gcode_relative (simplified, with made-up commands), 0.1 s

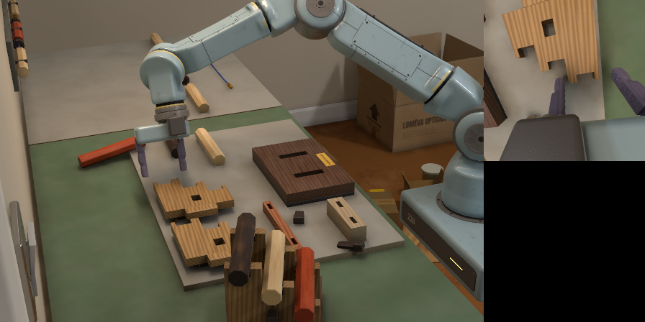R 655 -136 73, 0 42 -91, 100 1 1, 65. Camera 906 1202 751, -24 -86 -45, -96 29 -4

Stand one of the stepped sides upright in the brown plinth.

G91 G1 X0.1 Y0.3 Z-3.0
